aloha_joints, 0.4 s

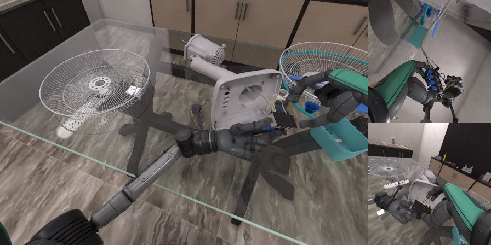R joints 88 88 -85 136 76 -33 41, 433 -157 253, 9 45 -89, 92 30 25, 43, tips 15 18 124, 23 77 125, 6 76 125, -10 40 66, -21 39 60. L joints 18 8 -33 83 124 -55 57, 430 -120 195, -14 -62 77, -34 76 55, 41, tips 15 -20 124, 27 -91 125, 5 -62 123, -10 -43 56, -22 -41 51. Torso joints 255. Camera 128 16 542, 62 14 -77, 20 -98 -2
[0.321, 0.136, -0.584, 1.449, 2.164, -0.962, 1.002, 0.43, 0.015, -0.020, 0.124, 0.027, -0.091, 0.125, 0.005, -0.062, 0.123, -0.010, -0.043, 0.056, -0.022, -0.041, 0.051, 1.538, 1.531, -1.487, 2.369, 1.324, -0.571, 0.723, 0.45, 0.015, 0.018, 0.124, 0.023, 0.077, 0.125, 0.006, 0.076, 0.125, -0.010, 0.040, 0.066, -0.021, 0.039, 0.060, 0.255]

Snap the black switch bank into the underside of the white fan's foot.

[0.321, 0.136, -0.584, 1.450, 2.164, -0.962, 1.001, 0.27, 0.023, -0.060, 0.108, 0.021, -0.049, 0.118, 0.006, -0.062, 0.123, -0.010, -0.043, 0.056, -0.022, -0.041, 0.051, 1.515, 1.558, -1.500, 2.407, 1.290, -0.496, 0.649, 0.50, 0.015, 0.015, 0.125, 0.023, 0.078, 0.125, 0.006, 0.079, 0.126, -0.010, 0.040, 0.065, -0.021, 0.039, 0.060, 0.255]
